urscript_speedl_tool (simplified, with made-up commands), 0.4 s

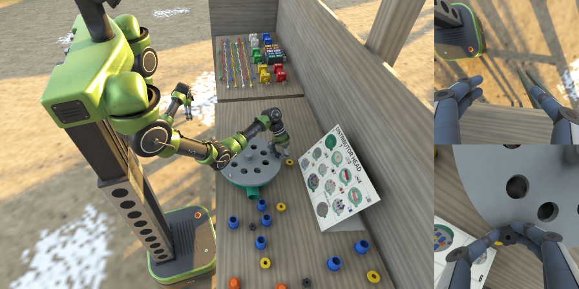R 251 948 815, 1 100 1, -68 0 74, 20, tips 0 -19 144, 12 15 145, -12 22 146. L -248 960 1217, 0 100 0, -5 0 100, 79, tips 0 49 145, 12 -47 147, -12 -48 147. Base. Camera 1888, -5 72 69, 100 7 0

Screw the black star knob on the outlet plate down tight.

right: speedl(in_tool([0.001, 0.000, 0.002, 0.00, 0.00, 0.00]), a=5)
right: rq_move(210)
right: set_thumb([0.000, -0.089, 0.048])
right: set_index([0.000, 0.060, 0.027])
right: set_middle([0.000, 0.084, 0.038])
left: speedl(in_tool([0.000, 0.000, 0.000, 0.00, 0.00, 0.00]), a=5)
left: rq_move(94)
left: set_thumb([0.000, 0.000, 0.000])
left: set_index([0.000, 0.000, 0.000])
left: set_middle([0.000, 0.000, 0.000])
set_base([0.000, 0.000, 0.000])
